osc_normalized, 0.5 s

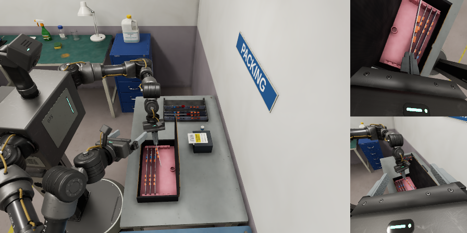R 472 -121 481, 31 89 -34, 94 -22 27, 110. L 519 94 164, 13 -40 -91, -95 -31 1, 0. Base. Camera 664 -607 1086, -4 70 -71, 100 8 2

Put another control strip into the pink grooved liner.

[0.000, 0.000, 0.000, 0.000, 0.000, 0.000, -1.00, 0.144, -0.430, -0.461, -0.008, -0.012, -0.261, 0.99, 0.000, 0.000, 0.000]
